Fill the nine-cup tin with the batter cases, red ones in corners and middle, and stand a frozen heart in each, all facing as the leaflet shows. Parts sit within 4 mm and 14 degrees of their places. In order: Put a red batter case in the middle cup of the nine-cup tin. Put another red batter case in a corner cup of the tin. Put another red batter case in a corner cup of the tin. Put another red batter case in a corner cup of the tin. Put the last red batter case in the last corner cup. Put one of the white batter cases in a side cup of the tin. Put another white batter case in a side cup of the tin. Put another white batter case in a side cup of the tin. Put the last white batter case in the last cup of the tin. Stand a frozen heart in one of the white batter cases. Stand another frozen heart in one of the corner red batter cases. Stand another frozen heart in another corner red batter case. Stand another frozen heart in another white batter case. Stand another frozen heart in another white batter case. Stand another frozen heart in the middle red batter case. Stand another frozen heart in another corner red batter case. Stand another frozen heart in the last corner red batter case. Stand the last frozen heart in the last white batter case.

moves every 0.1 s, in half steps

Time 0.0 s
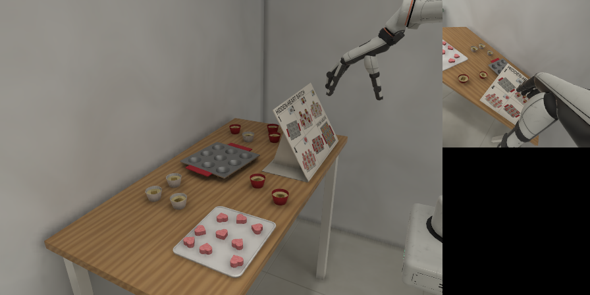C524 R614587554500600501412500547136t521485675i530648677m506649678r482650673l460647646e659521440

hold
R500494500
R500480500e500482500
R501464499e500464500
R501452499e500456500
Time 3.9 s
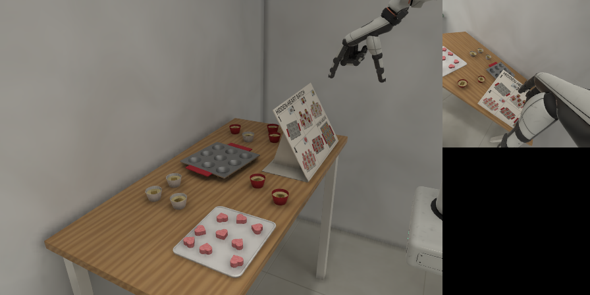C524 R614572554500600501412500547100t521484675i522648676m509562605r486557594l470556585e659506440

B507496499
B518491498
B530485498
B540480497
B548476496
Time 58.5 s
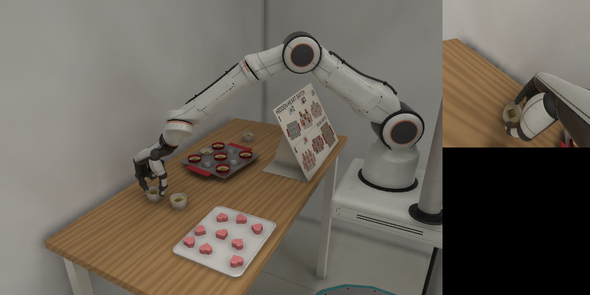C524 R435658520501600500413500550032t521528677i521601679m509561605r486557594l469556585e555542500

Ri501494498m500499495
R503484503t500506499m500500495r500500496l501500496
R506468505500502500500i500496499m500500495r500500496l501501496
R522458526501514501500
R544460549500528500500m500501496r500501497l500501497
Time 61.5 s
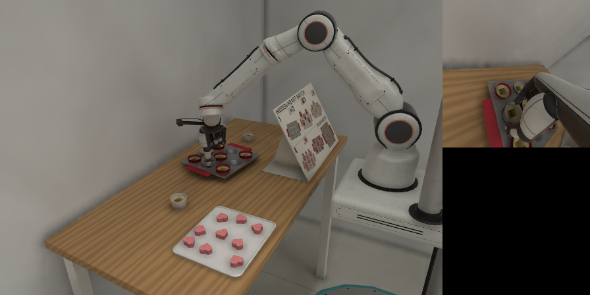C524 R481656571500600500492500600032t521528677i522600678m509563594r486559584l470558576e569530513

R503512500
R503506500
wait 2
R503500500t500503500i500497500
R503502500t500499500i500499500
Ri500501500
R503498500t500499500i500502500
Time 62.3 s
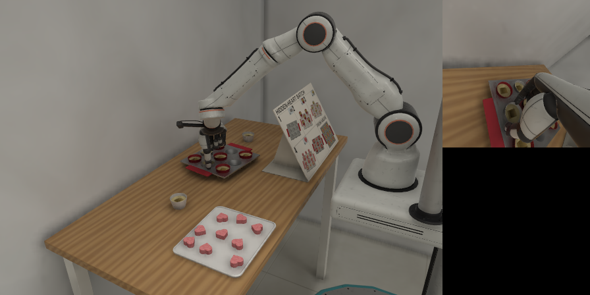C524 R481657571500600500492500600034t521526677i521600678m509563594r486559584l470558576e568530513

R503484500t500498500i500503500
R500468494t500497500i500503500
R486458462500504500500t500492500i500510500m500499504r500499503l500499502
R472460425500510497500t500491500i500513500m500499507r500497505l501497504
R461474395501514496500t500494500m500500508r500497505l501497504
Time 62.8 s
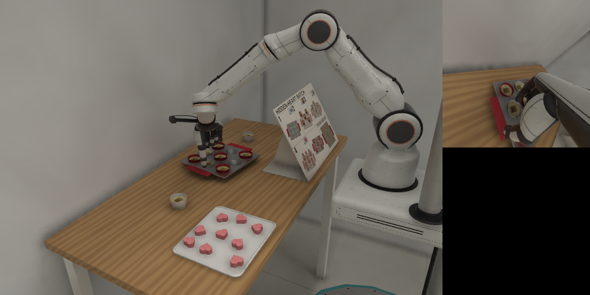C524 R478649563500600500495500600047t521519677i521611678m509562598r486558587l469556578e569529508

R457490381500514497500m499500506r500498504l501498504
R454498373499514499500r500500503
R457498376499514499500m500500502r500500503l501500502
R458498374499512499500r500501502l500501502
R461498377497512500500r500501502
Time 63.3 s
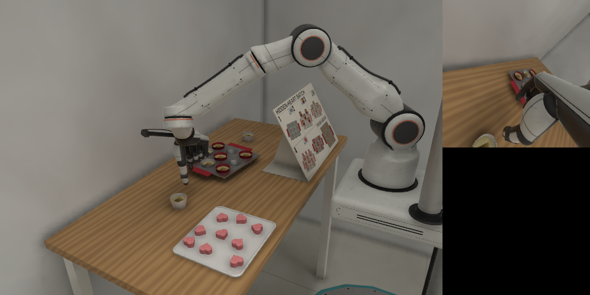C524 R466648530502600501509499600051t521516677i521616678m509562605r486556592l470554583e559536494

R468496391499508501500l500501502
R474496413499504501500
R484496438497504503500
R491498462
R497498483
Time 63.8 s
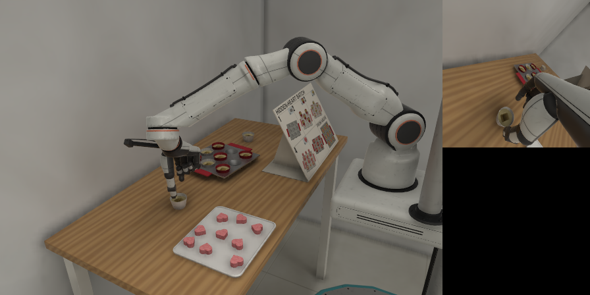C524 R459647508500600501515499599051t521516677i521616678m509562605r486557593l470555584e554543485

hold
R503498500
hold
hold
hold
R501516499t500505500i500495500
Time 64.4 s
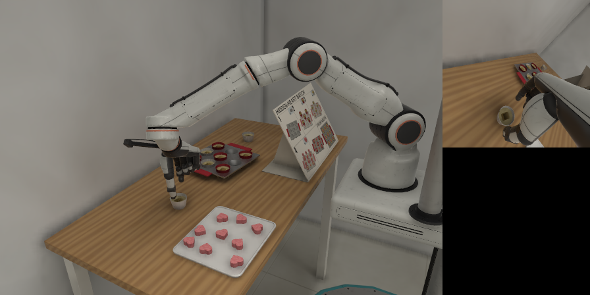C524 R459647507500600500514500599051t521516677i521616678m509562605r486557593l470555585e554543485

R501534499
R501542499t500505500i500495500
R503534500t500504500i500495500
R503524500t500504500i500495500
R501514501t500504500i500495500
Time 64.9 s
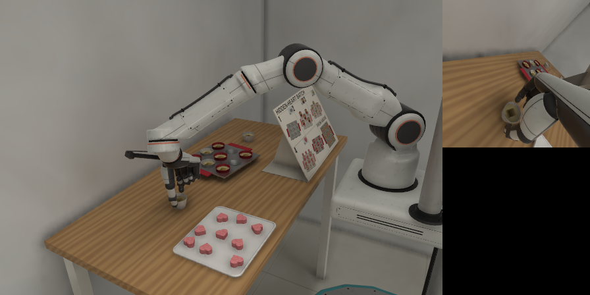C524 R459656507500600500514500599041t521523677i521608678m509562605r486557593l470555585e552547485

R503508500t500504500i500495500
Rt500505500i500495500
Rt500505500i500495500
Rt500505500i500495500
R503498503t500502500i500498500
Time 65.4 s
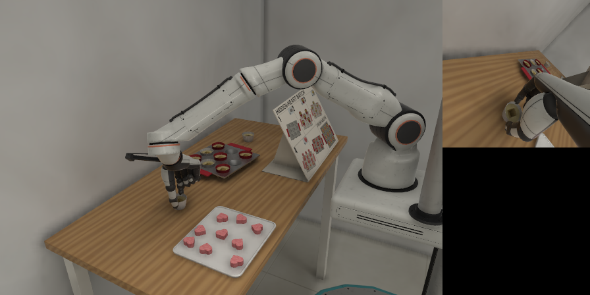C524 R459658507500600500514500599032t521529677i521602678m509562605r486557593l470555585e551548484

Rt501505499i501495499m500500496r500501497l501501497
Rr500500496l501501496
R503498500t501507499i500494499m500500495r500500496
R503490500m500500495r500500496l500500497
R503474500r500500496l500501497
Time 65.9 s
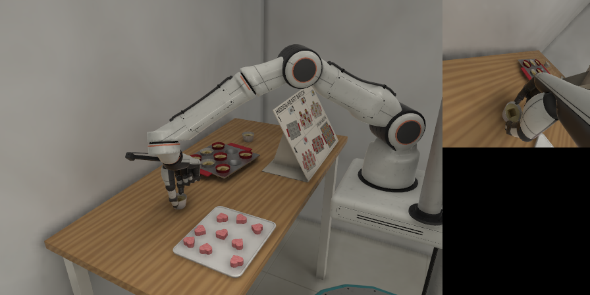C524 R459657507500600500514500599031t521529677i521602678m509562598r486557588l470556579e552548485

R511460521m500500496r500501496l500501497
R526456554
R537458586
R546464603500498500500t500506499m500501499r499501498l500500499
R551474610500496500500
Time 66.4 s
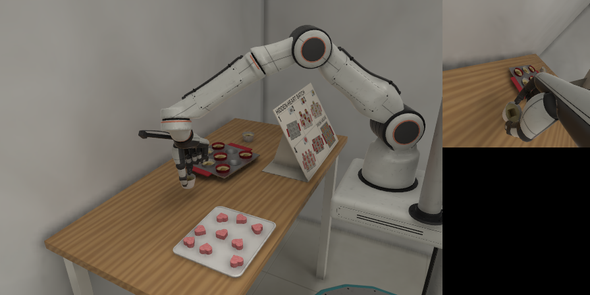C524 R467647527500600500513500599032t521529677i521602678m509562594r486558584l469558577e559537492

R554478613500496500500
R555482611501496499500
R557482613503494500500
R558484611503492500500
R559484612503492500500
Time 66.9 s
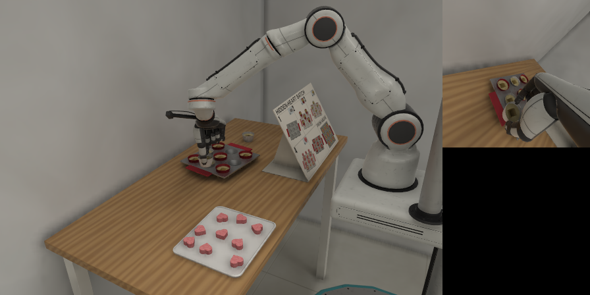C524 R480643554500600499507501600032t521529677i521602678m509563594r486559584l469558576e571526504

R559488612501492501500
R559490610500490500500
R561494608501488499500
R559500607503488500500
R558504600503488500500
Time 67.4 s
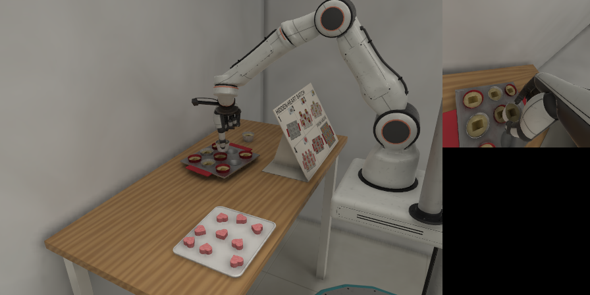C524 R498642587501600499495501600032t521529677i521602678m509563594r486559584l469558576e581521515

R550508584503488500500
R538510562504492501500
R524508542503496503500
R512504522501498501500
R506502508
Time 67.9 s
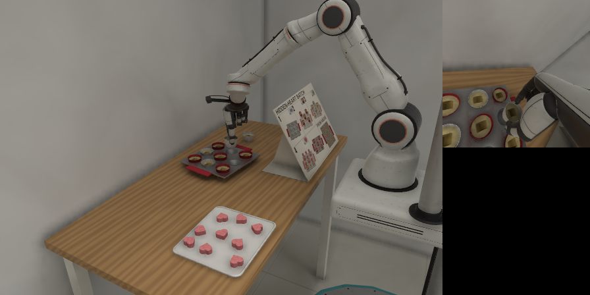C524 R505645600500600499490501599032t521529677i521602678m509563594r486559584l469558576e585521521

Rt499505499r500501500
R503498500503500500500
hold
hold
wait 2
R501498499
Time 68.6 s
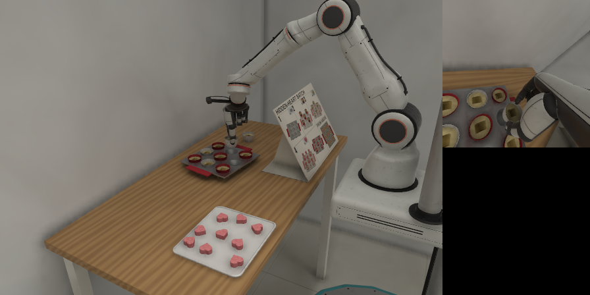C524 R505645600500600500490500599032t520529676i521602678m509563594r486559584l469558576e585521521

R500498497
hold
hold
hold
R501518501
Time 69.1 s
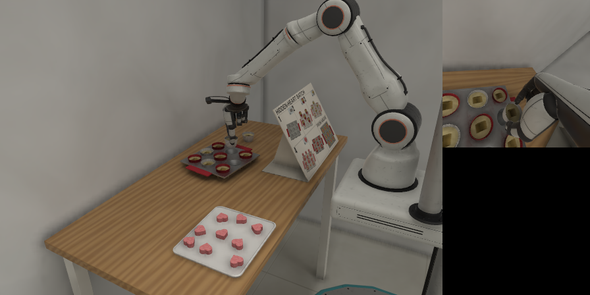C524 R505645600500600500490500599032t520529676i521602678m509563594r486559584l469558576e585521521

R501538501
R503544500
R503536500
R504528498
R503520500
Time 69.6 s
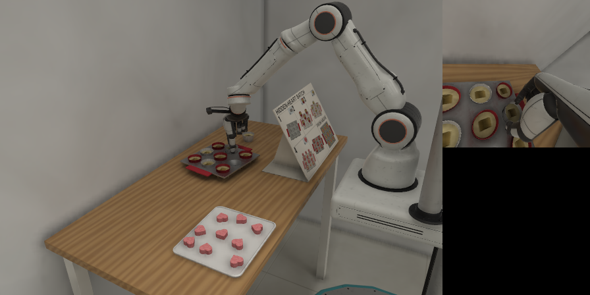C524 R505656600500600500490500599032t520529676i521602678m509563594r486559584l469558576e580525524

R501512499
R501506499
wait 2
Rt501503500i501497500
R503502500t500499500i500499500
Ri500501500
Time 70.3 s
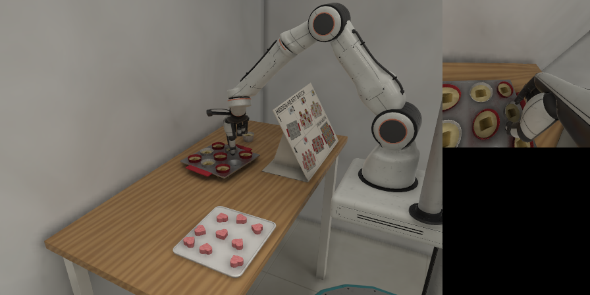C524 R505657600500600501490499599033t520528677i521602678m509563594r486559584l469558576e579525524

R501498499t500498500i500502500
R501486499t500498500i500503500
R504472504t500497500i500504500
R517460532t500492500i500509500m500499504r500499503l500500502
R532460562499500499500t501490500i500511500m500499507r500497505l501498505
